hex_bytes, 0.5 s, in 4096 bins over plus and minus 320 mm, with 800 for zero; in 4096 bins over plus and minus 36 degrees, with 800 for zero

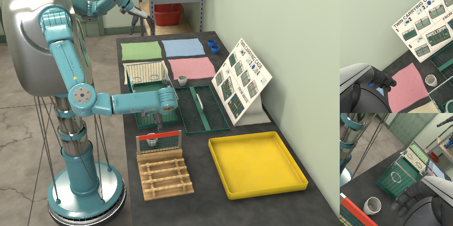R -50 866 1066, 0 100 0, -21 0 98, 40, tips 15 19 124, 21 74 125, 4 75 125. L -150 729 1676, 0 100 0, -94 0 -33, 96, tips 15 12 123, 21 -106 124, 4 -106 125. Base. Camera 1855, 0 60 80, 100 1 0

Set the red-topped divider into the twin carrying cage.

7F880C91C7FB80481BD288088717EA8007B07F08007D77F9800800800800800800000800800800800800800800800800800800800
